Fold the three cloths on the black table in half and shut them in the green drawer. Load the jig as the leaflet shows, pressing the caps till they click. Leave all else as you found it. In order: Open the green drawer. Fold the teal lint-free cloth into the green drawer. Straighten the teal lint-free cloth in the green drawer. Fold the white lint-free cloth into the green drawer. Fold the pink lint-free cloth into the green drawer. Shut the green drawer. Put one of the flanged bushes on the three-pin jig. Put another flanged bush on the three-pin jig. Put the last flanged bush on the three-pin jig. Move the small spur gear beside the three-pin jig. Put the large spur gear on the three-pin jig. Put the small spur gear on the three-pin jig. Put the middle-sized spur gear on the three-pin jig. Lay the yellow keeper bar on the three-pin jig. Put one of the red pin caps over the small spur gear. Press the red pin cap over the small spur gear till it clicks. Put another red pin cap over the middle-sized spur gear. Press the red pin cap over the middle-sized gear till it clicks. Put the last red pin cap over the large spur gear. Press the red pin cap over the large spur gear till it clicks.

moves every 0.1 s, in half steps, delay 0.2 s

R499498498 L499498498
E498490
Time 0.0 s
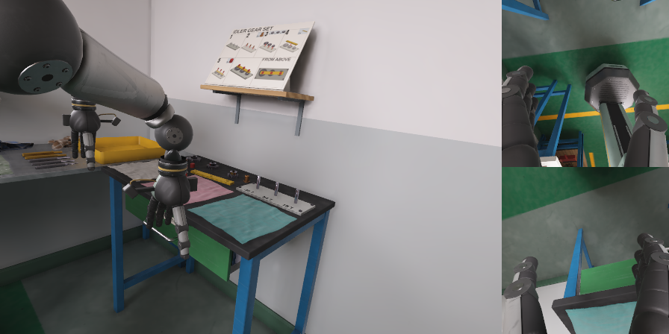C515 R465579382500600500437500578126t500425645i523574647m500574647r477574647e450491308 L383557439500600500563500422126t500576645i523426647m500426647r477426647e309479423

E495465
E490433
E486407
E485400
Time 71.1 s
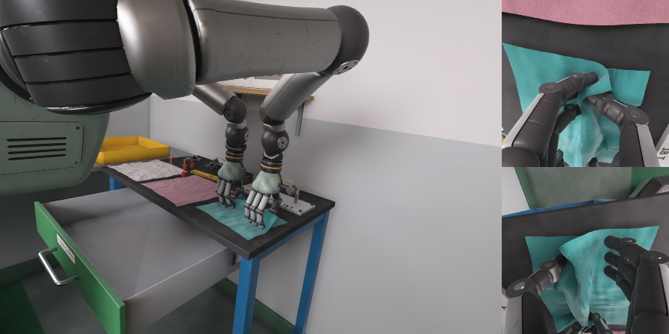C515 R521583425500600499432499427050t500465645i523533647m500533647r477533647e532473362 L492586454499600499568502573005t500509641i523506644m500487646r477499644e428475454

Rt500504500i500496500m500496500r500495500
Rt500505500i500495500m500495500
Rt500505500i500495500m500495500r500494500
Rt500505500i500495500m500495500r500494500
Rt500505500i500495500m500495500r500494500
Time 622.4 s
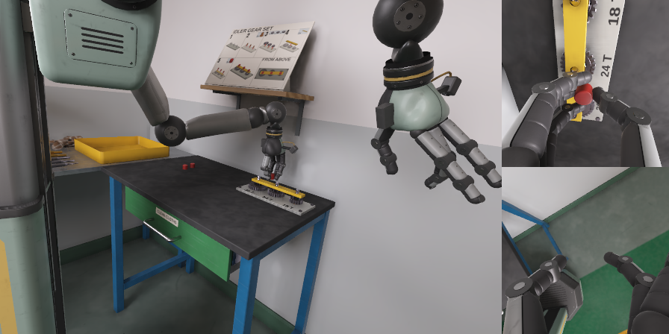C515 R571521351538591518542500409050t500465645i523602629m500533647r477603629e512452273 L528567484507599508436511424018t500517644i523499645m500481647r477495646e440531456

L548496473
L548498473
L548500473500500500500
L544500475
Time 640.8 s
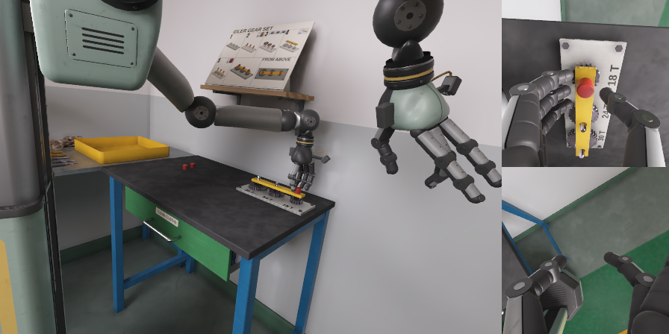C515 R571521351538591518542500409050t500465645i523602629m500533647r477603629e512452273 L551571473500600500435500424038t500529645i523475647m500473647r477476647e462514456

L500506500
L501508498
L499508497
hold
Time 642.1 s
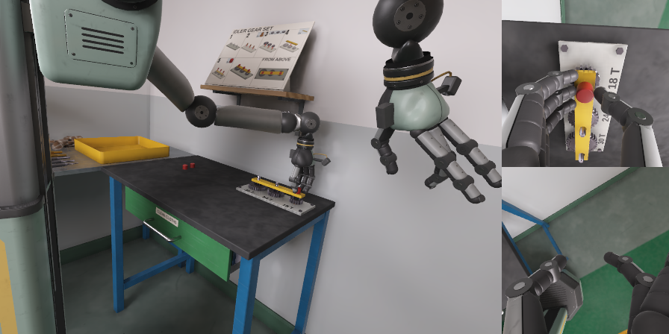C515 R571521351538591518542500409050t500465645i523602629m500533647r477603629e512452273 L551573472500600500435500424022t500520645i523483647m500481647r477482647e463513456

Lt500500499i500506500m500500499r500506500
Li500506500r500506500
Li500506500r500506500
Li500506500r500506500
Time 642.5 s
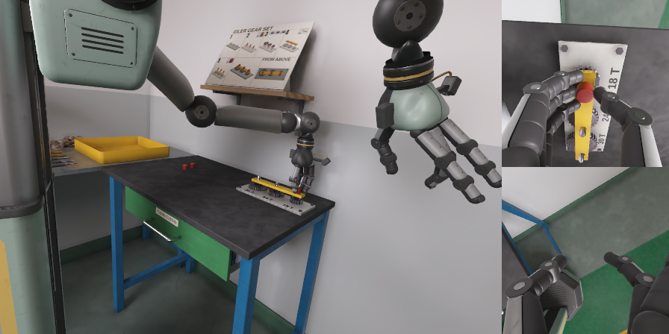C515 R571521351538591518542500409050t500465645i523602629m500533647r477603629e512452273 L551573472500600500435500424022t500520645i523489647m500480647r477488647e463513456

Li500501499r500501499
Lt500495499i500501499m500502500r500501499
Lt500494498i500501499r500501499
Lt500495498m500502499r500500499
Lt500495498m500503499r500501499
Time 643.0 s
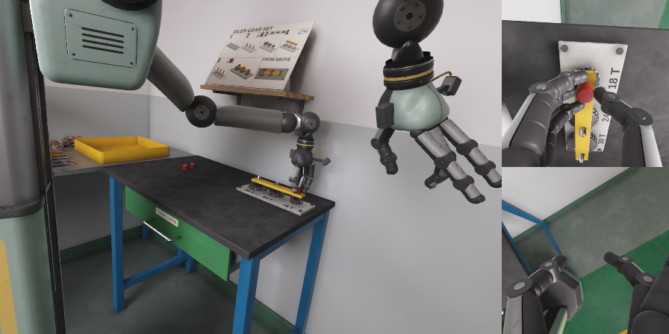C515 R571521351538591518542500409050t500465645i523602629m500533647r477603629e512452273 L551573472500600500435500424021t500519645i523494646m500481647r477493646e463513456

Lm500504499
Li500501499r500501500
Lt500494498
Li500501499r500501500
Lt500493498i500501500m500505499r500501500
Lt500492498i500501500r500502500
Lt500491497i500502499m500506498r500502499
hold
Lt500490497
Li500501500r500501500
Lt500491497
Lm500507498
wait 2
L498496504
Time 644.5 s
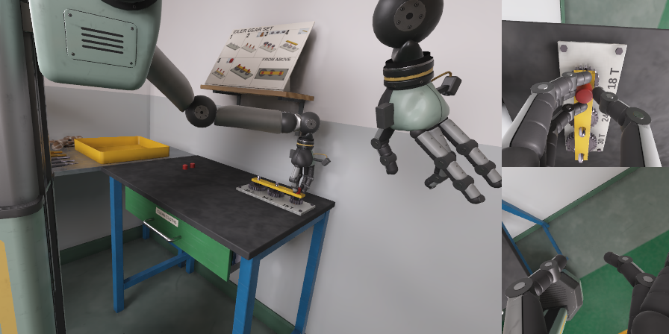C515 R571521351538591518542500409050t500465645i523602629m500533647r477603629e512452273 L551573472500600500435500424019t500518645i523499645m500481647r477497645e463513456

L498494504
hold
L499494502
L499492502
hold
L497498501
hold
Li500501500
Lm500508498
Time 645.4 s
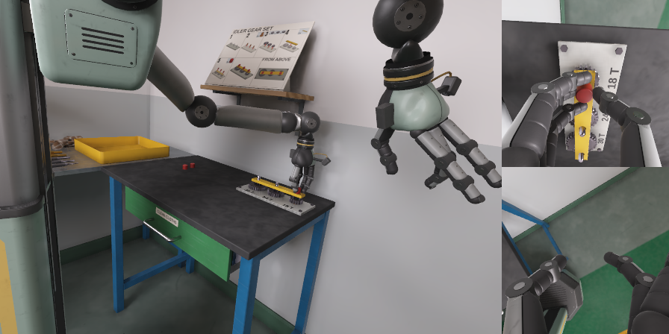C515 R571521351538591518542500409050t500465645i523602629m500533647r477603629e512452273 L551573472500600500435499424019t500518645i523499645m500481647r477497645e463513456

hold
Lt500491497
Lt500492497m500507498
L498496504t500497499m500503499
Lt500501500m500499500
Li500499500r500499500
Li500498500m500499500r500498500
Lt500500499m500498500
Lt500501499i500497500m500497500r500497500
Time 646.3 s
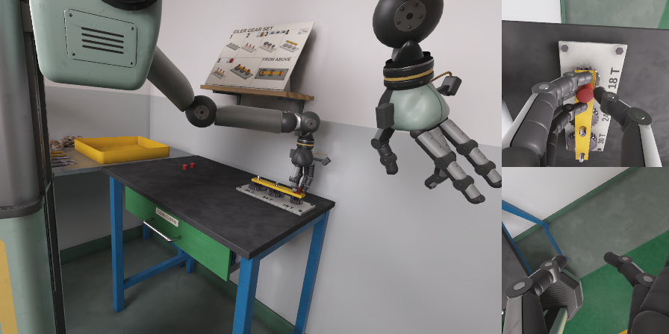C515 R571521351538591518542500409050t500465645i523602629m500533647r477603629e512452273 L552573472500600500435500424022t500520646i523499644m500480647r477497645e463513456

Lt500505499i500491501m500494500r500492501
Lt500510499i500484501m500492499r500484501
Lt500512500i500482502m500490500r500481502
Lt500507500i500482501m500494499r500484501
Lt500502500i500488501m500497500
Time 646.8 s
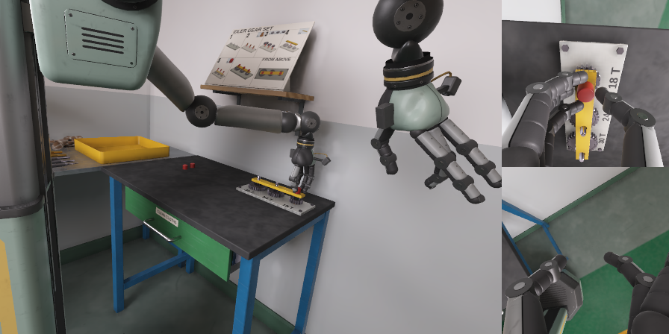C515 R571521351538591518542500409050t500465645i523602629m500533647r477603629e512452273 L552573473500600500435500424031t500524645i523491645m500475647r477489645e463513456

Lt500499500m500501500
Lt500498500m500502500
Lm500503500r500499500
Lm500503500
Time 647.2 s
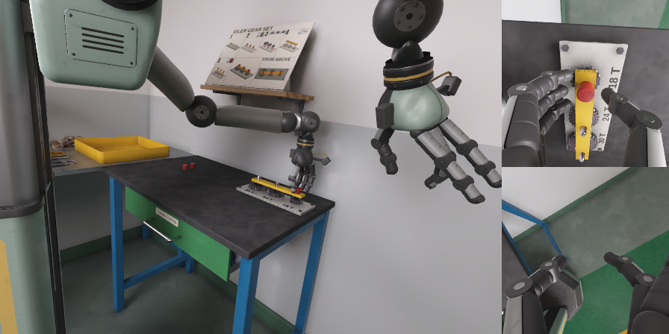C515 R571521351538591518542500409050t500465645i523602629m500533647r477603629e512452273 L552573473500600500435500424043t500530645i523474646m500469647r477474646e463513456

hold
hold
L492490503
L487480507503498499500
L477478515504498497500
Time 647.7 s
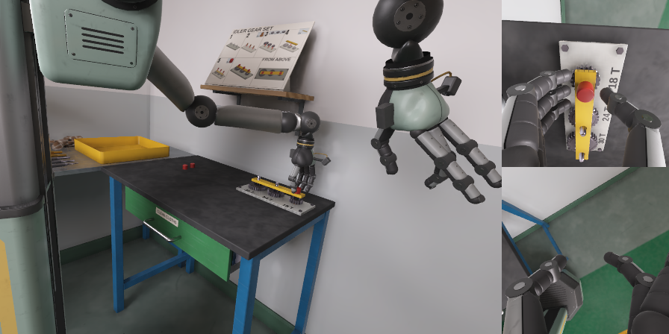C515 R571521351538591518542500409050t500465645i523602629m500533647r477603629e512452273 L551573472500600500435500424038t500529645i523474646m500473647r477473646e463513456

L467482521504500497500
L456488529504502497500
L448494536505504496500
L441498541505504496500
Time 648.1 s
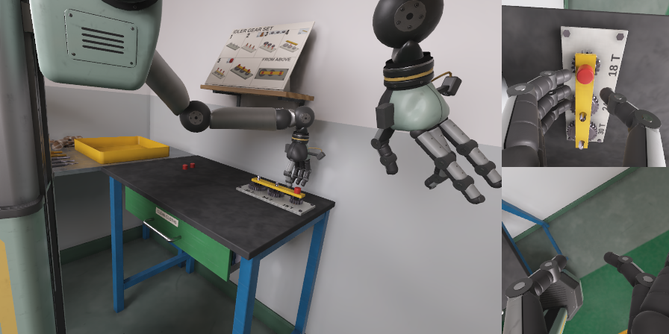C515 R571521351538591518542500409050t500465645i523602629m500533647r477603629e512452273 L546569476501600502436503424038t500529645i523474646m500473647r477473646e458517456

L439498545504504497500
L440498543504504497500
L438498542504506497500
L439500541503506499500
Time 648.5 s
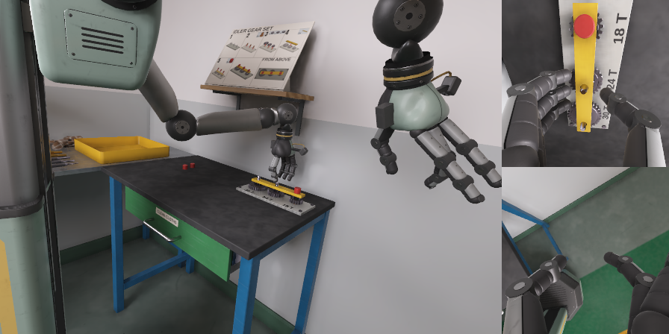C515 R571521351538591518542500409050t500465645i523602629m500533647r477603629e512452273 L534568485505600506433507426038t500529645i523474646m500473647r477473646e448526457

L441500541502508501500
L441500540501508503500
L441502540501508503500
L440502539500510500500
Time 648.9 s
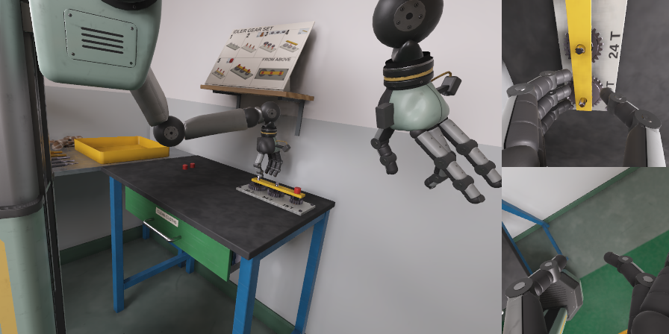C515 R571521351538591518542500409050t500465645i523602629m500533647r477603629e512452273 L521568494506600507429509430038t500529645i523474646m500473647r477473646e438532457

L441502540500510500500
L441502540502508501500
L441502541502508501500
L441502541499508502500
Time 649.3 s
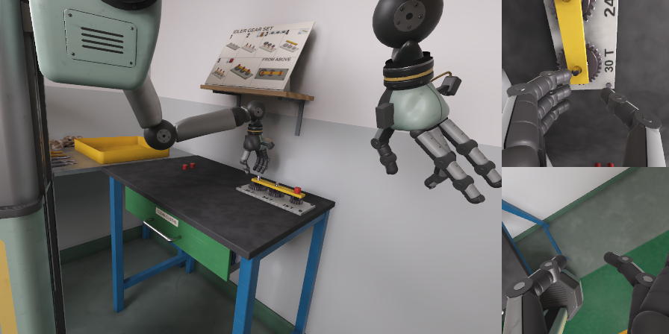C515 R571521351538591518542500409050t500465645i523602629m500533647r477603629e512452273 L510568502506600507425509434038t500529645i523474646m500473647r477473646e431535456

L443502541499510502500
L444504543501510503500
L442504542501510503500
L444504543499510502500
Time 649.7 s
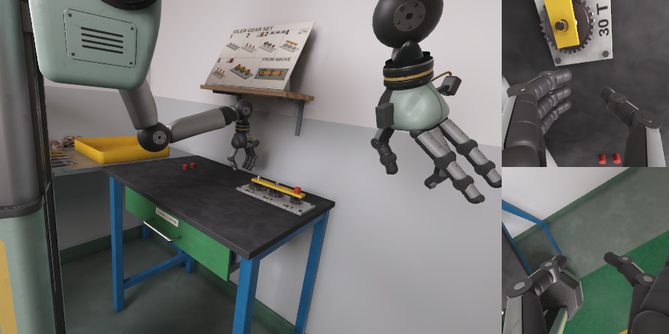C515 R571521351538591518542500409050t500465645i523602629m500533647r477603629e512452273 L496569512506600506420508441038t500529645i523474646m500473647r477473646e427537454

L444506543499510502500
L444506543499510502500e502500505
L444506543499510502500e503498508
L446508544499510502500
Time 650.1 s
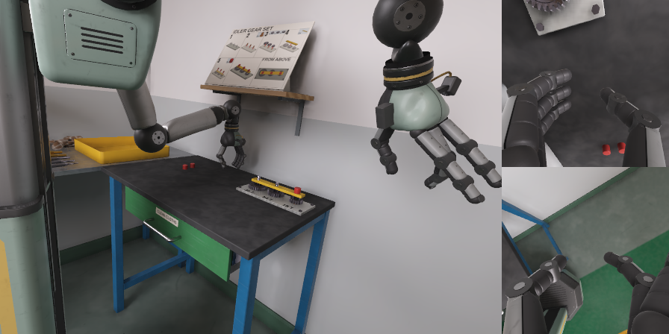C515 R571521351538591518542500409050t500465645i523602629m500533647r477603629e512452273 L484570521505600505416507447038t500529645i523474646m500473647r477473646e424537454

L445508546499510502500
L445508546500510504500
L446506544500510504500
L446508544499510502500
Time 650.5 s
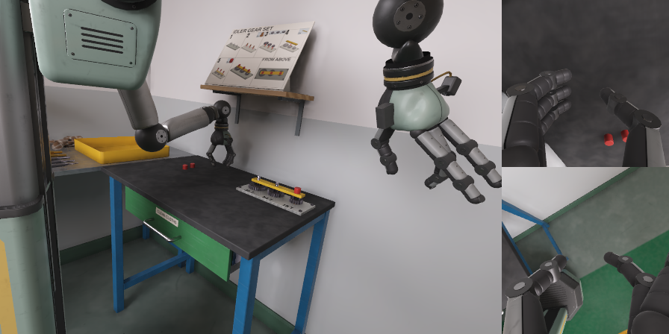C515 R571521351538591518542500409050t500465645i523602629m500533647r477603629e512452273 L472572531504600504412505454038t500529645i523474646m500473647r477473646e424537456

L444508543499510502500
L444506543500510500500
L445506546501510498500
L446508544501508498500
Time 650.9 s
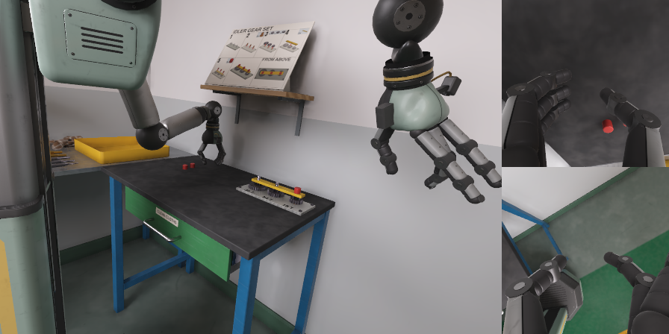C515 R571521351538591518542500409050t500465645i523602629m500533647r477603629e512452273 L460574540502600503408503461038t500529645i523474646m500473647r477473646e423537461

L446508544500508500500
L446508544498508499500
L445508546501508498500
L450508542501508498500
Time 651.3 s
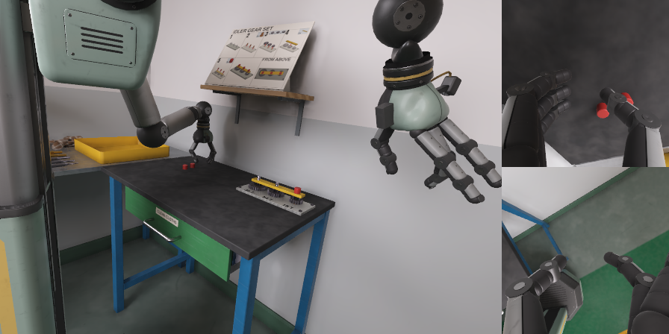C515 R571521351538591518542500409050t500465645i523602629m500533647r477603629e512452273 L450575549503600502406504466038t500529645i523474646m500473647r477473646e422536466

L454506537500508500500
L465504529500506500500
L477504519
L486502511500502500500
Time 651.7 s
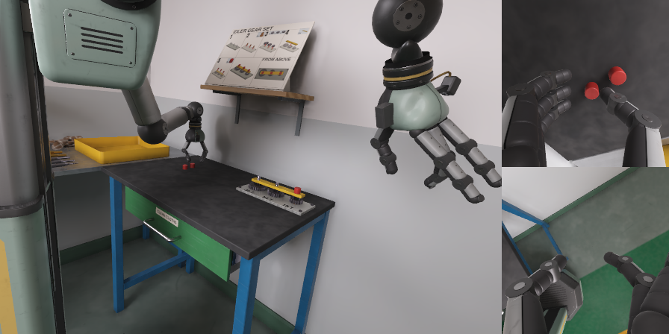C515 R571521352538591518542500409050t500465645i523602629m500533647r477603629e512452273 L438577559505600502404505473038t500529645i523474646m500473647r477473646e419534473

hold
L498498499
hold
hold
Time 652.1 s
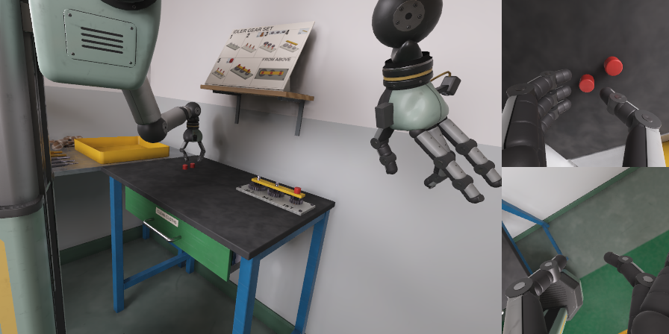C515 R571521352538591518542500409050t500465645i523602629m500533647r477603629e512452273 L436578561505600501404505474038t500529645i523474646m500473647r477473646e418534475

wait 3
L501500498
hold
L498500499
hold
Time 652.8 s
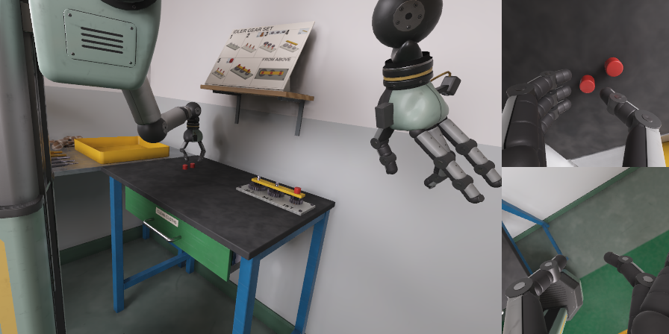C515 R571521352538591518542500409050t500465645i523602629m500533647r477603629e512452273 L436578561505600501404505474038t500529645i523474646m500473647r477473646e418534475

Lt500498500i500502500m500503500r500502500
L496502503t500495499
L495506502t500499500i500501500m500501500r500500501
L495508502m500501500r500500501
L495510502t500490498i500506499m500506499r500506499
L495510502t500500501i500501500m500501500r500502499
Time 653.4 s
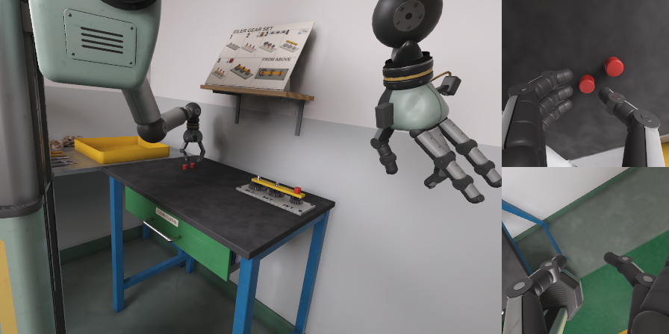C515 R571521352538591518542500409050t500465645i523602629m500533647r477603629e512452273 L436578561505600501404505474034t500527644i523475646m500475647r477475646e418534475

L496510500501500498500t500497500i500502500m500502500r500503499
L497510501t500503501i500498501m500498501r500499501
L497510501m500498500
L498510499i500499500r500499500
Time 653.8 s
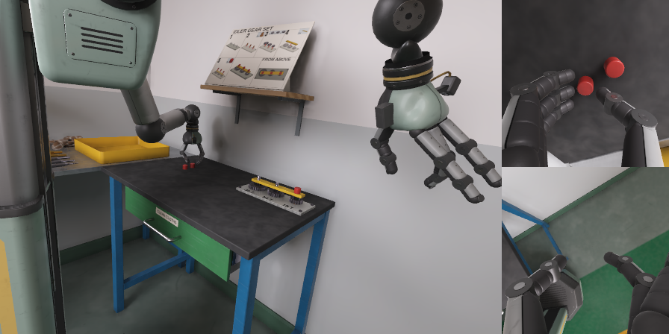C515 R571521352538591518542500409050t500465645i523602629m500533647r477603629e512452273 L435581562505600502404505474028t500524645i523477646m500478646r477477646e417534475

L498510499
L498508499
L497506501
L498504499
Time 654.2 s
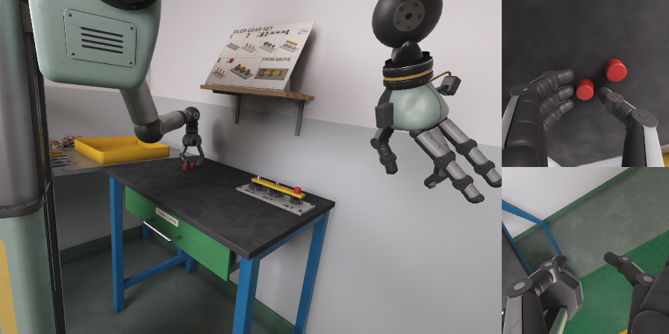C515 R571521352538591518542500409050t500465645i523602629m500533647r477603629e512452273 L435584562505600502404506474031t500525645i523476647m500476646r477477647e415534475

L498502499
hold
hold
hold
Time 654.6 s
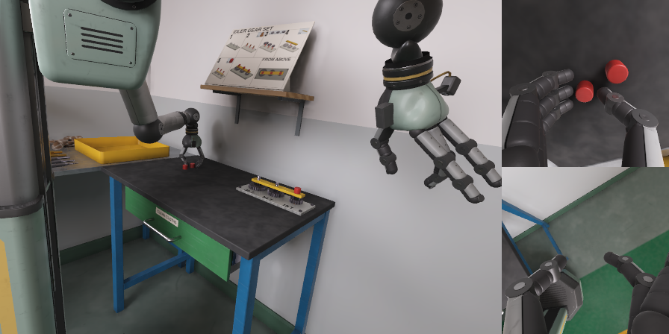C515 R571521352538591518542500409050t500465645i523602629m500533647r477603629e512452273 L435585562505600502404506474032t500525645i523476646m500476646r477476646e415534475

Lt500496500i500503500m500503500r500503500
L500498500t500495500i500505500m500504500r500504500
Lm500504500r500504500
Lt500495500i500505500m500504500r500504500
Lt500495500i500505500m500504500r500504500
Lt500495500i500505500m500504500r500504500
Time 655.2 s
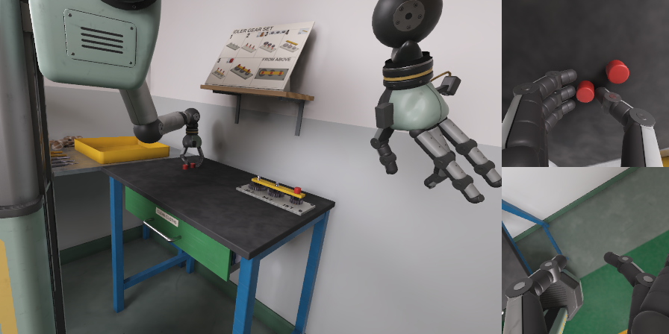C515 R571521352538591518542500409050t500465645i523602629m500533647r477603629e512452273 L435585562505600502404506474024t500521645i523480646m500479646r477480646e415534475

Lt500501500i500505500m500499500r500504500
Li500505500r500504500
Li500505500r500504500
Li500505500m500501500r500504500
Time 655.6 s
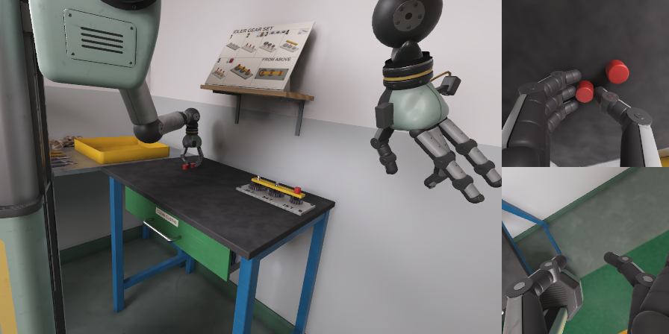C515 R571521352538591518542500409050t500465645i523602629m500533647r477603629e512452273 L435585562505600502404506474022t500519645i523486646m500480647r477484646e415534475

Li500505500r500504500
Li500505500r500504500
Li500505500r500504500
Lr500504500
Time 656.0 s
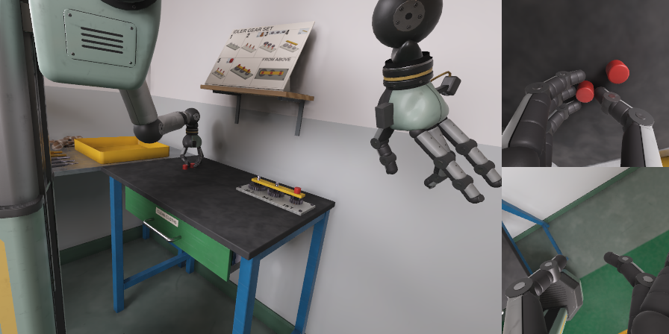C515 R571521352538591518542500409050t500465645i523602629m500533647r477603629e512452273 L435585562505600502404506474023t500521645i523491647m500480647r477488646e415534475

Lr500504500
Lr500505500
Lt500496499i500502500m500503500r500500499
Lt500493498i500503499m500505499r500501499
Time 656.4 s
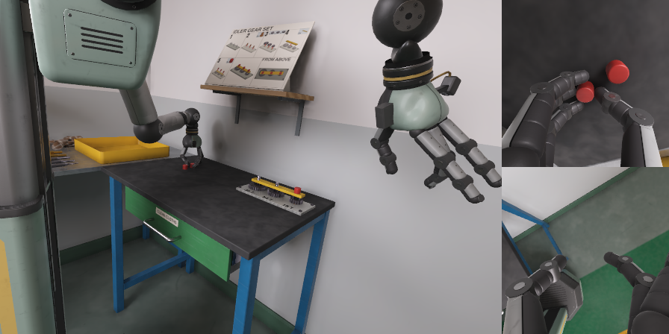C515 R571521352538591518542500409050t500465645i523602629m500533647r477603629e512452273 L435585562505600502404506474023t500521645i523495647m500480647r477493646e415534475

Lt500492498
hold
Li500502499m500506498r500501499
Lr500501500
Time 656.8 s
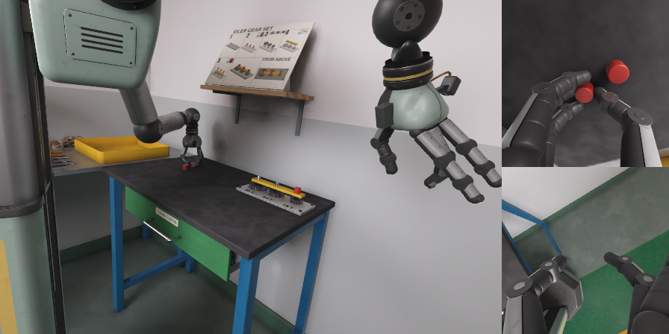C515 R571521352538591518542500409050t500465645i523602629m500533647r477603629e512452273 L435585562505600502404506474020t500518644i523498646m500481647r477494646e415534475

Lt500496499m500507498
Lr500501500
hold
hold
hold
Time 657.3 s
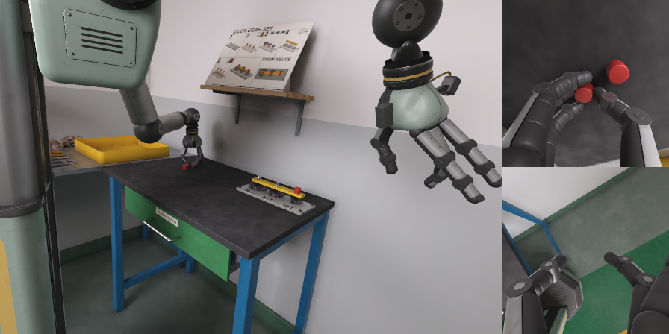C515 R571521352538591518542500409050t500465645i523602629m500533647r477603629e512452273 L435585562505600502404506474020t500517645i523499645m500480647r477495645e415534475

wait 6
L498490499
L500480500500498500500
L503468499
L506464496498498499500
L512470490497494501500
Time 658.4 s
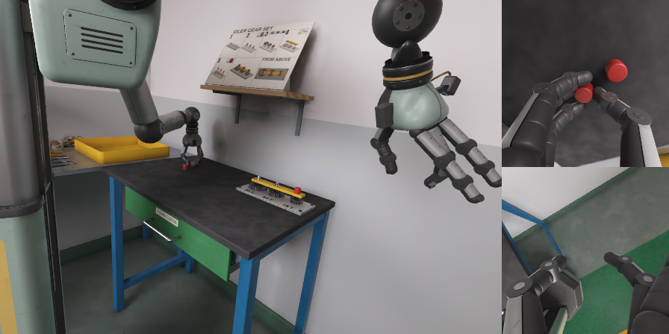C515 R571521352538591518542500409050t500465645i523602629m500533647r477603629e512452273 L435583562505600502404506473020t500517645i523499645m500480647r477496645e416534475

L519478485499492502500
L527482478500492500500
L532484473500492500500
L539488468500492500500
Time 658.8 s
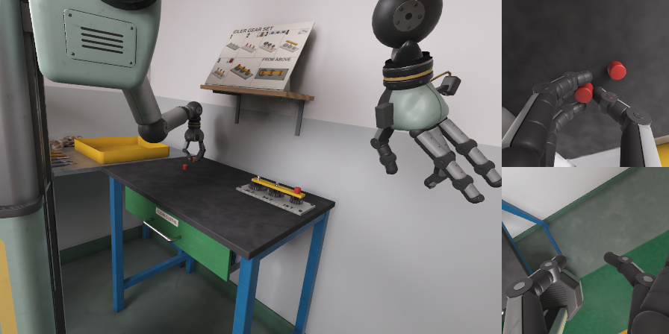C515 R571521352538591518542500409050t500465645i523602629m500533647r477603629e512452273 L439577560505600501405505470020t500517645i523499645m500480647r477496645e419534474

L541490463500492500500
L545490460500492500500
L547492461500492500500
L547492461500492500500i500501500m500508498e516502477
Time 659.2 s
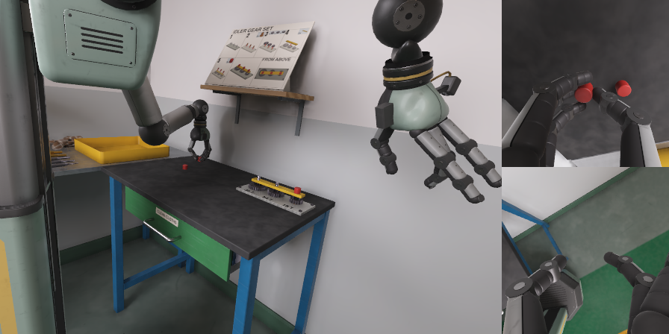C515 R571521352538591518542500409050t500465645i523602629m500533647r477603629e512452273 L447574553505600502407505464020t500517645i523499645m500480647r477496645e422535469

L545492460499492497500
L543492464499492497500
L540492466500492500500
L540492466501492498500
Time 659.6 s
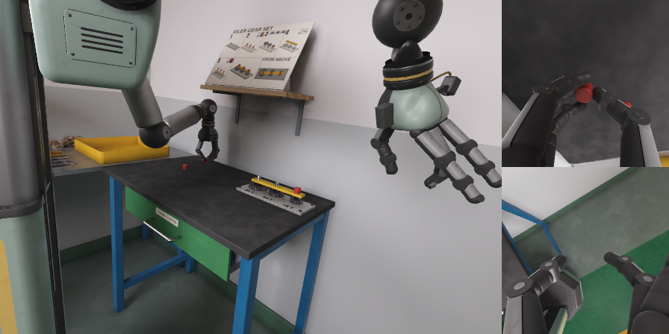C515 R571521351538591518542500409050t500465645i523602629m500533647r477603629e512452273 L458572544505600502409505458019t500517645i523500645m500480647r477496645e425536463

L540492466501492498500
L537492467501492498500
L537494467499492497500
L537494467499492497500
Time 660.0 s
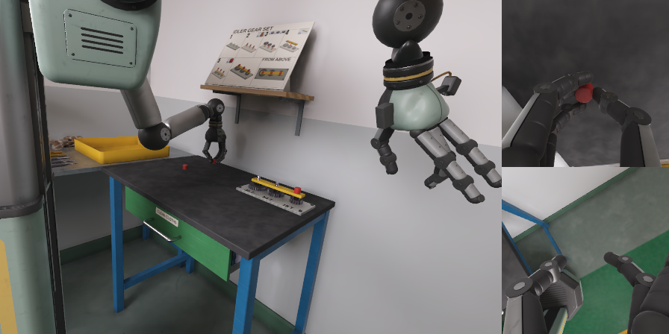C515 R571521351538591518542500409050t500465645i523602629m500533647r477603629e512452273 L467571537505600503412506453019t500517645i523500645m500480647r477496645e425536459

L538492465501492498500
L538492465501492498500
L537494467501492498500
L537494467501492498500
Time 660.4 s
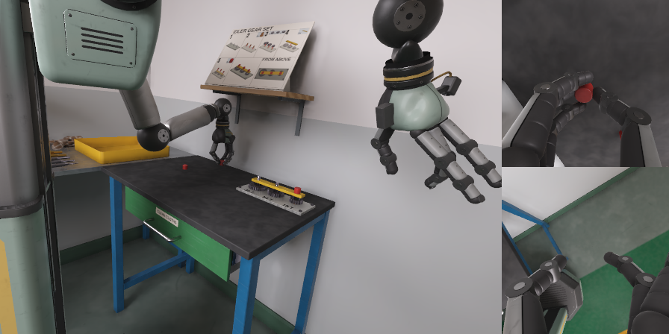C515 R571521351538591518542500409050t500465645i523602629m500533647r477603629e512452273 L476569529506600504415507447019t500517645i523500645m500480647r477496645e426537456

L537494467501492498500
L539494468501492498500
L539496468501492498500
L537496467501492498500
